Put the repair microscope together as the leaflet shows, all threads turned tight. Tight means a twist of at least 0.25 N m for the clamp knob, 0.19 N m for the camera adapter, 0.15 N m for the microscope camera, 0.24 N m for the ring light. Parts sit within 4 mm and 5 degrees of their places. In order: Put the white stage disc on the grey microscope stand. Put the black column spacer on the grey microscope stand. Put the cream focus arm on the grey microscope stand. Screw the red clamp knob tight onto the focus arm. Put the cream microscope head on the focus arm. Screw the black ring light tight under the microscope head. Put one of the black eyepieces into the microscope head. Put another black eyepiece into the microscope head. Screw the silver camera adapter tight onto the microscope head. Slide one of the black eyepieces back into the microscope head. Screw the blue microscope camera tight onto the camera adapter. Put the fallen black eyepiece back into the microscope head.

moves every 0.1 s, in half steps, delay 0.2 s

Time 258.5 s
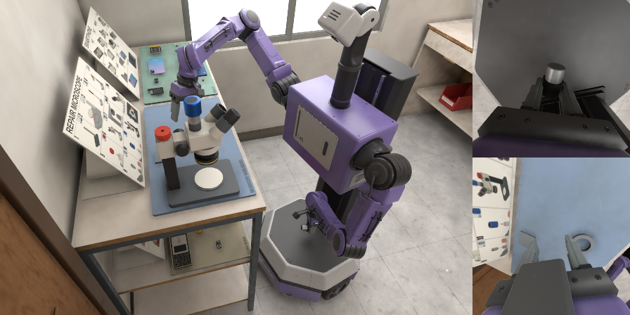C545 R450672473478597487569525568055e507621552 L588829461505600500495500600034e592736387

R500470500e500468500 L500470500e500468500
R500458500e498456500 L500458500e500456500
R500448500e500448500 L500446500e500448498
R500436500e502442498 L500436500e498442496
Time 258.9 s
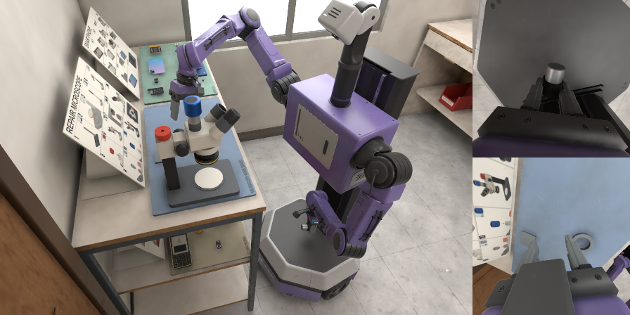C545 R450669474478597487569525568055e507617552 L588826461505600500495500600034e592732387

R500430498e502438496 L500430500e496440494
R500432498e502438498 L500434500e498440496
R502438498e500440498 L500438500e498440498
R502442500e500442500 L500442500e500442500
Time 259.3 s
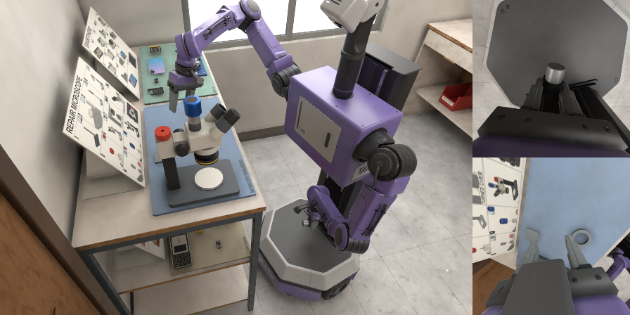C545 R450660473478597487569525568055e507608551 L588816461504600500495500600034e591723386

R502442500e500442500 L500440500e500442498
R500444500e500442500 L500444500e500442500
R500442500e500442500 L500442500e500442500
R500442500e500442500 L500444500e500442500
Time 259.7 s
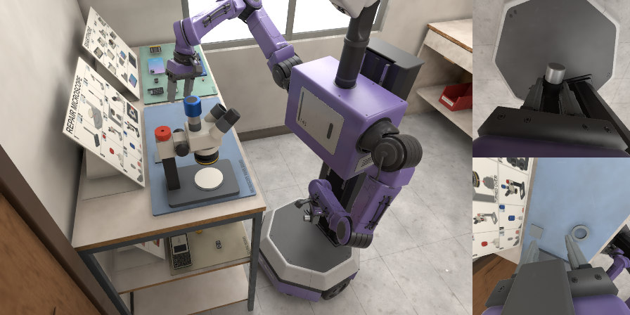C545 R450651473478597487569525568055e507599551 L588807461504600500495500600034e591714386

R500440500e500442500 L500440500e500442498
R500442500e500442500 L500442500e500442500
R500440500e500442500 L500440500e500442498
R500442500e500442500 L500442500e500442500
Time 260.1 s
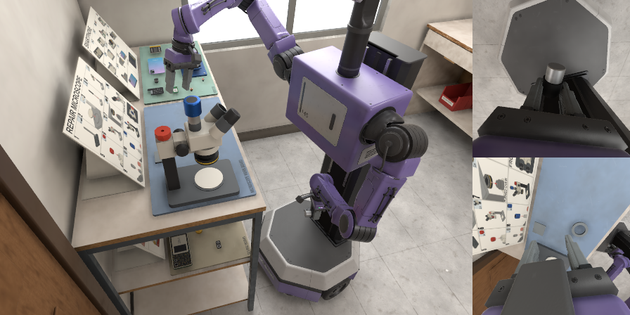C545 R450641473478597487569525568055e508590551 L588798461505600500495500600034e591705386

R500444500e500442500 L500444500e500442500
R500444500e500442500 L500442500e500442500
R500442500e500442500 L500442500e500442500
R500444500e498442500 L500444500e500442500
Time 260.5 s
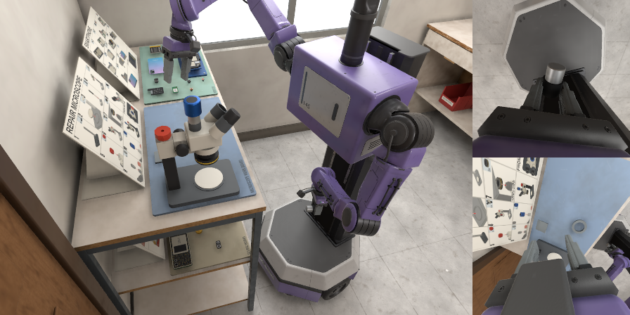C545 R450633473478597487569525568055e508581551 L588789461504600500495500600034e591696386

R500440500e500442500 L500442500e500442500
R500442500e500442500 L500442500e500442500
R500442500e500442500 L500440500e500442498
R502442500e500442500 L500442500e500442498
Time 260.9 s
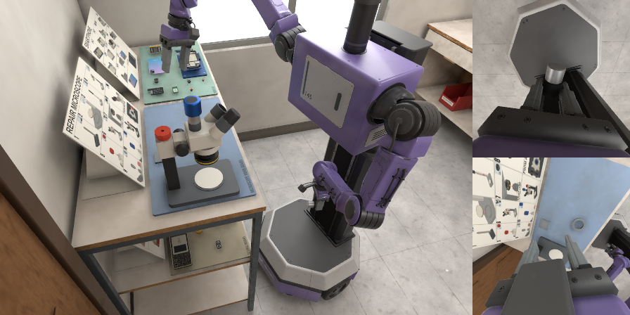C545 R450624473478597487569525568055e508572551 L588780461505600500495500600034e591687386

R502444500e498444500 L500444500e500442500
R500444498e498442500 L500444500e500442500
R500444500e498442500 L500444500e500442500
R500448500e498444500 L500446500e502442502
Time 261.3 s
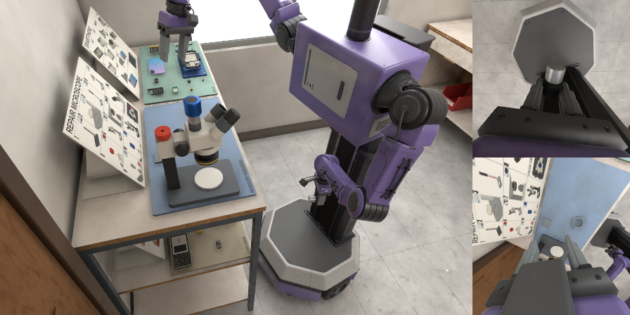C545 R450616474478597487569525568055e508565551 L588772461504600500495500600034e591681386

R500456500e496448502 L500454500e504444504
R500466500e496460502 L500466500e504458504
Re498474500 L500478500e502472502
R500490500
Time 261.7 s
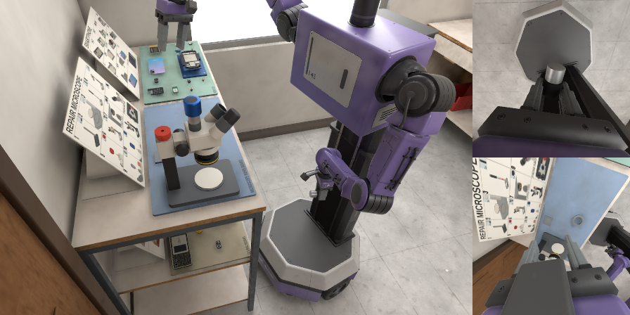C545 R450607473478597487569525568055e507555552 L588763461505600500495500600034e592670387

hold
hold
L500498500
hold
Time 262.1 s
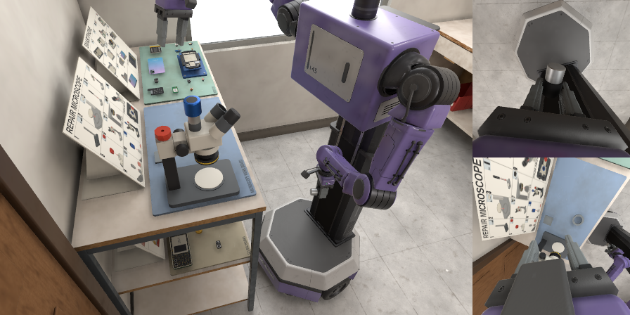C545 R450605473478597487569525568055e507553552 L588762461505600500495500600034e592668387

hold
R500498500 L477500486513506511500
L452496471526510524500
L419478454545518541500
L401450451561524554500
L394410463574526559500
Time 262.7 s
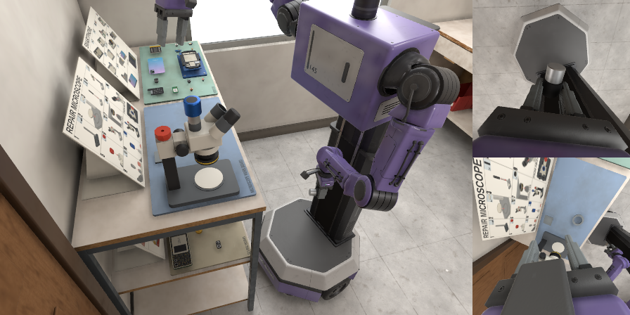C545 R450605474478597487569525568055e507553552 L584762459498600507498493600034e593666379

L399374485582526558500
L413346512587520548500
L428330533590516536500
L439322550591510524500
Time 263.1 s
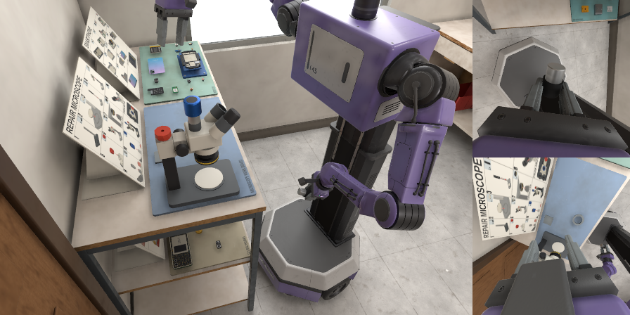C545 R450605473478597487569525568055e507553552 L568749454473585545518459589034e600656358

L444316560593506514500
L446316562592502504500
L448318561590498498500
L446318553591496494500
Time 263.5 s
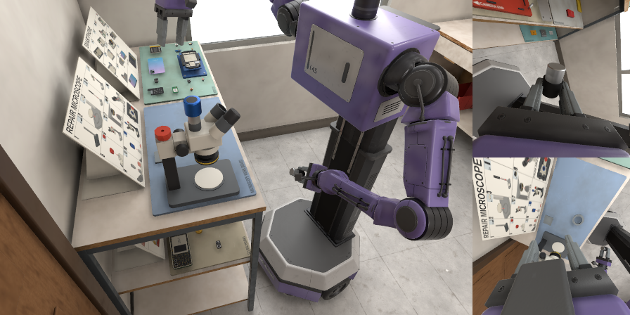C545 R450605473478597487569525568055e507553552 L558722461467551579529426560034e603650351

L441316546591496490500
L436316534593494488500
L432316522593494486500e494526528
L429320505591492486500e500530534
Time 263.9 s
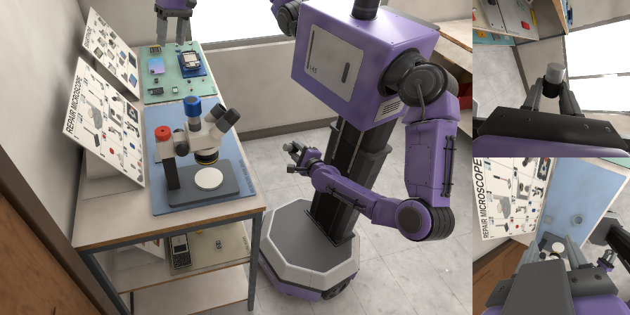C545 R450605473478597487569525568055e507553552 L550695470467511594526406520034e602650352

L426324491591492486500e501534538
L422326475595490486500
L417328458599490485500
L412332438603488485500
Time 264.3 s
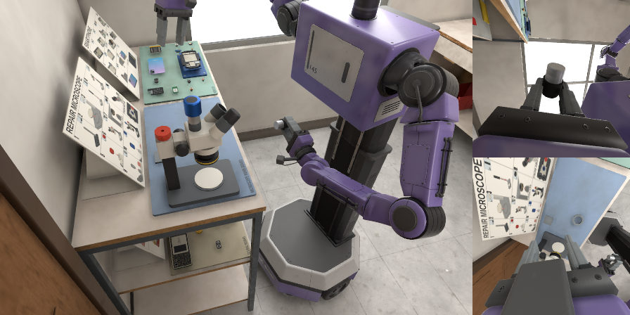C545 R450605473478597487569525568055e507553552 L539667471463469588519405475034e601655357

L409340422605486487500e501546570
L408356406605484487500e504550582
L409372392607482487500
L410394376609478487500
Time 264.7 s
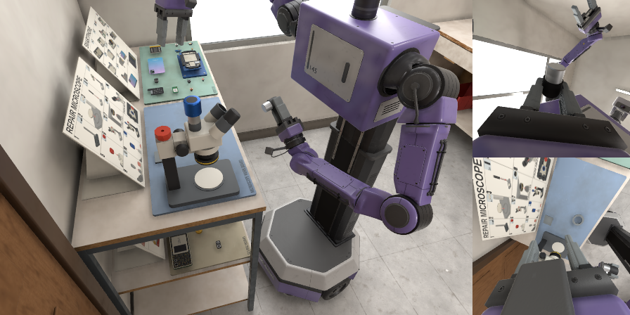C545 R450605473478597487569525568055e507553552 L526641462455432558516430431034e600661366

L415414370607476489500
L430442383593476490500
L450466408573480493500
L470484442547486493500
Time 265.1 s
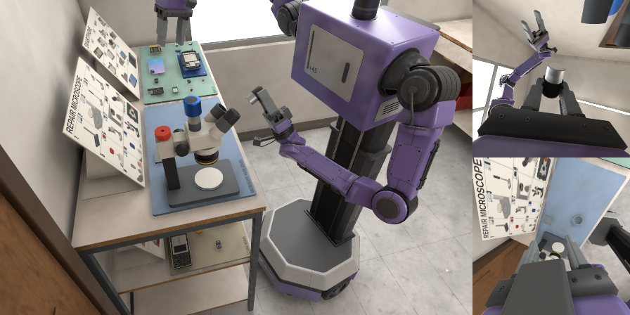C545 R450605473478597487569525568055e507553552 L512625444447416509522476406034e601668381

hold
hold
hold
hold
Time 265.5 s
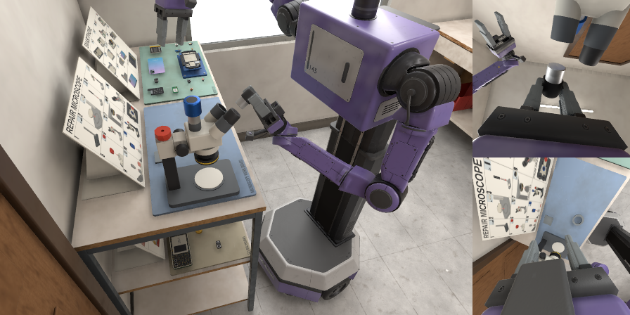C545 R450605474478597487569525568055e507553552 L507622435445418485529498404034e601670388

hold
hold
L486492495500502504500
L471486490499502508500
L457482487499502510500
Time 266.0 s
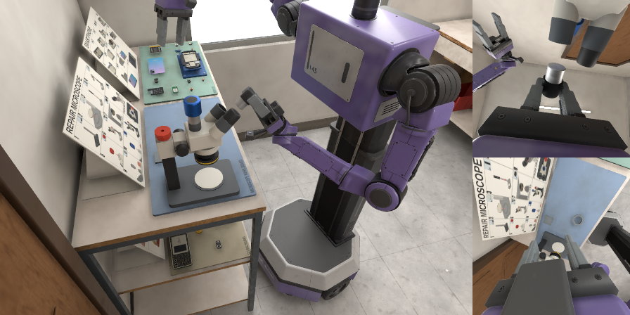C545 R450605473478597487569525568055e507553552 L507622434445418483529500404034e601670389

L453484485499502510500
L459492487
L467500490
L480504495500500502500
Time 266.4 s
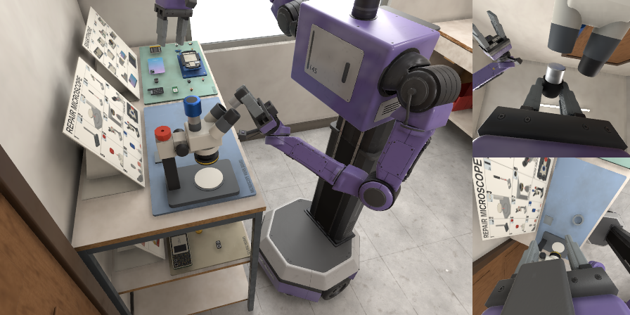C545 R450605473478597487569525568055e507553552 L501619432449416484528501404034e594669389

hold
L496500498
hold
hold
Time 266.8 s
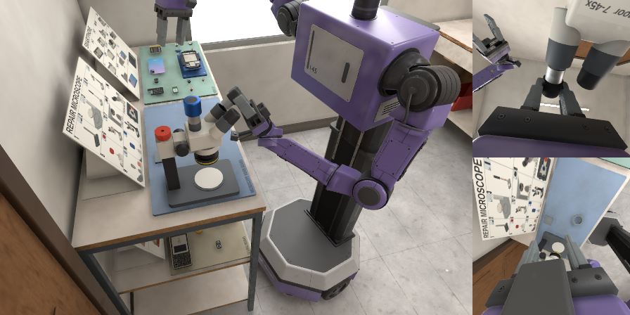C545 R450605473478597487569525568055e507553552 L498620431450415484528501404034e592669389

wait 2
L496504500
L494506498500502498500
L492508497
L496506498
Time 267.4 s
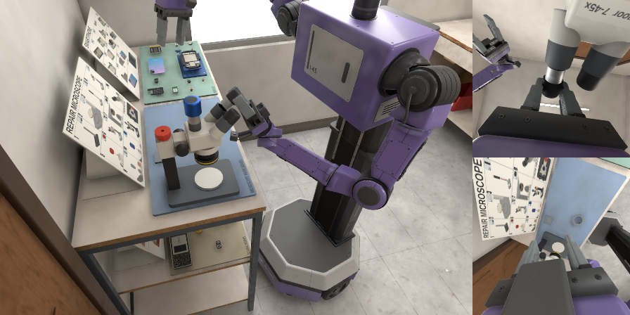C545 R450605473478597487569525568055e507553552 L497620431450415484528501404034e592669389

L498506500500500500500
L500504500
L498502500502500494500
L494500498505500488500
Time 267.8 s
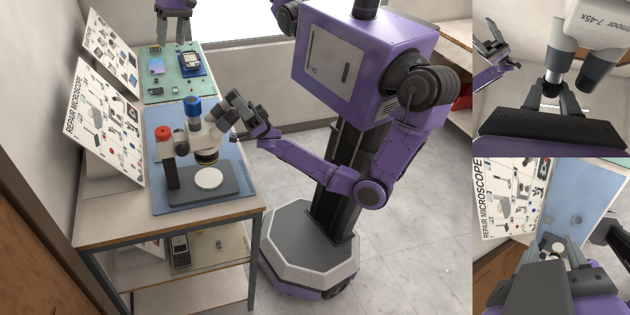C545 R450605473478597487569525568055e507553552 L496621431449415485527501404034e592669389

L488500495505500482500
L484502495505500480500
L482508495503500484500
L480514495
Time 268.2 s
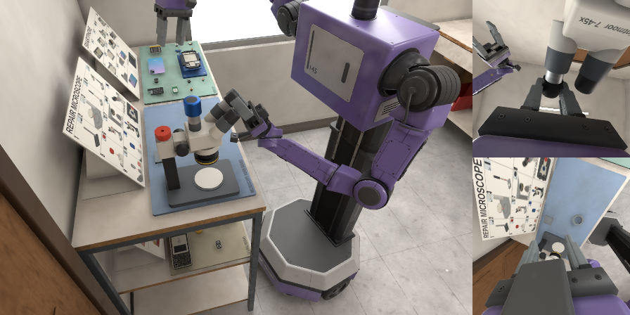C545 R450605473478597487569525568055e507553552 L495621431444419483527501404034e593669390

L480518495
L482516495
L488512495500502500500
L496506496500504500500
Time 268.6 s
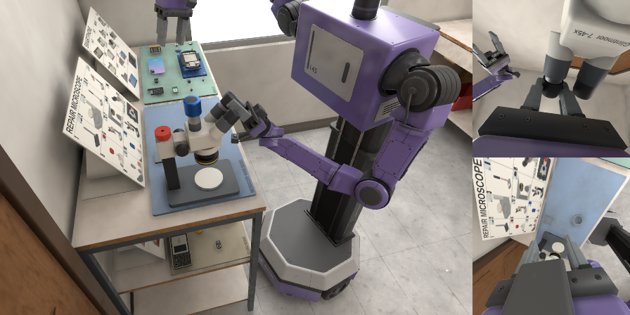C545 R450605473478597487569525568055e507553552 L492623430440422482527501404034e593669390

L500502496500506500500
L502500494500508500500
hold
hold
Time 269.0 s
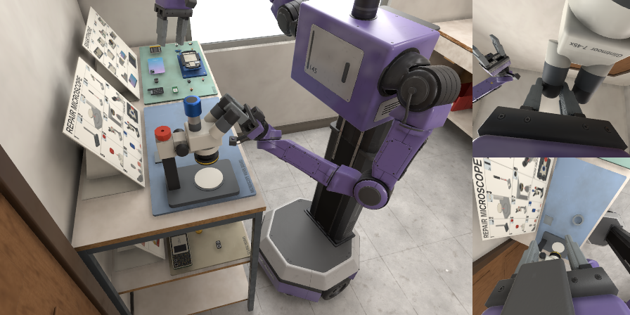C545 R450605474478597487569525568055e507553552 L491624429440422483526501403034e593669389

hold
hold
hold
hold
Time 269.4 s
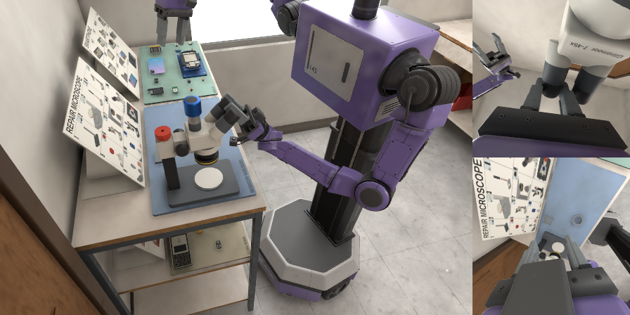C545 R450605474478597487569525568055e507553552 L492624429439422485523501403034e593669388

hold
L500502498502498500510
hold
L500500500
L500500502500498500500
L506508504
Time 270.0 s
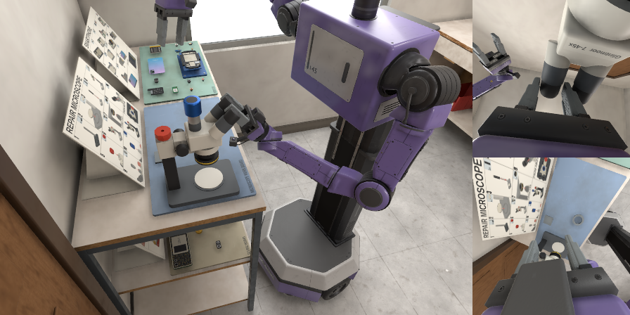C545 R450605473478597487569525568055e507553552 L492625429439422484524502403044e593669388

L516520505
L530538508
L541552511e538508509
L551564513
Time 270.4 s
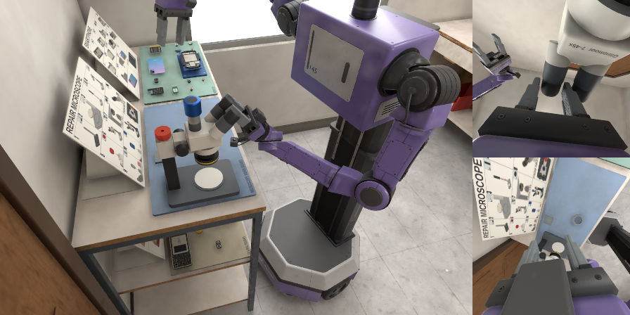C545 R450605473478597487569525568055e507553552 L493627429439422484524501403044e594669389

L557570516
L555570516
L551564515
L535544510
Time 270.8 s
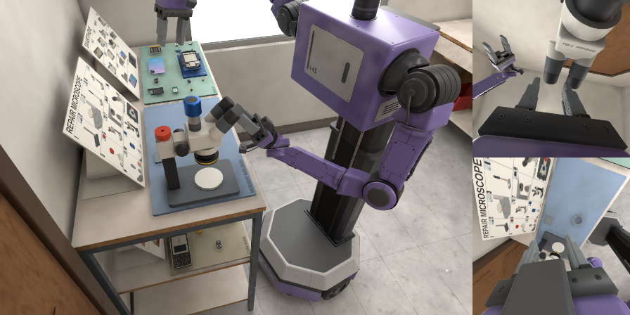C545 R450605473478597487569525568055e507553552 L500636431439422484524501403044e600670390

hold
hold
L504504500
hold
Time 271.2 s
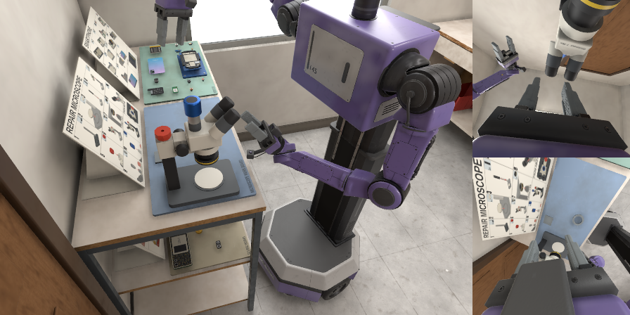C545 R450605473478597487569525568055e507553552 L506643433439422484524501403044e604671391

hold
hold
hold
hold
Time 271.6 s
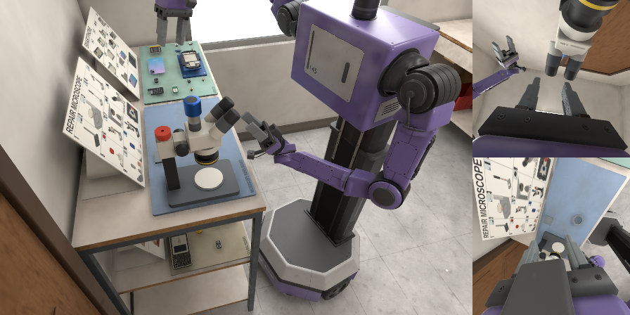C545 R450605473478597487569525568055e507553552 L506643433439422484524501403044e604671391

hold
hold
hold
hold
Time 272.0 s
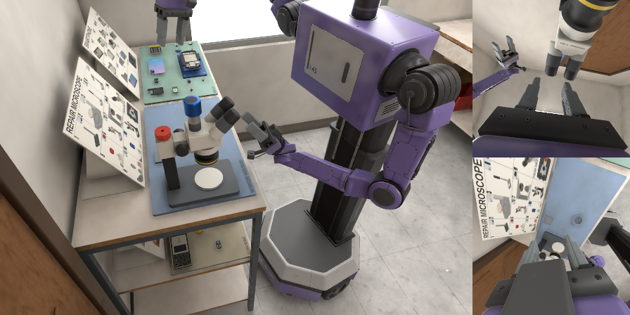C545 R450605473478597487569525568055e507553552 L506643433439422484524501403044e604671391

hold
hold
hold
hold
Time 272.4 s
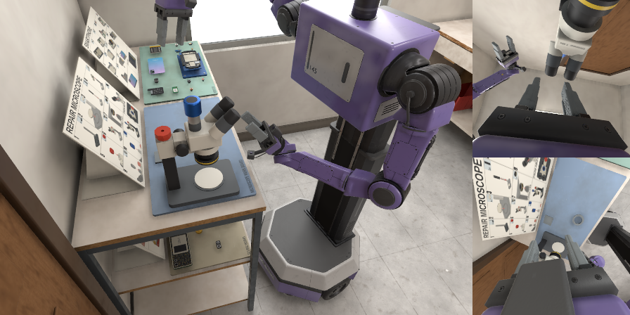C545 R450605473478597487569525568055e507553552 L506643433439422484524501403044e604671391

done
